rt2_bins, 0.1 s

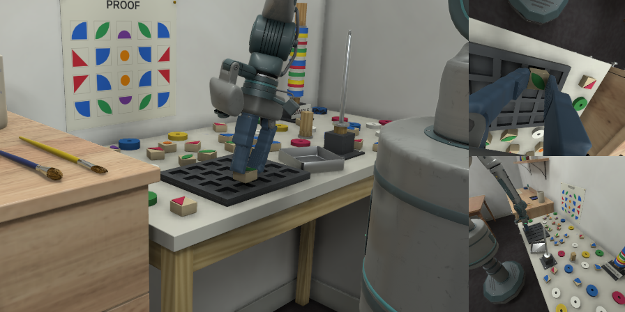R 469 -68 56, 4 29 -96, 13 95 29, 31. Base. Camera -76 704 348, 56 -78 -28, -80 -60 4

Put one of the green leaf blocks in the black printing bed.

0 128 127 124 128 128 128 255 128 128 128
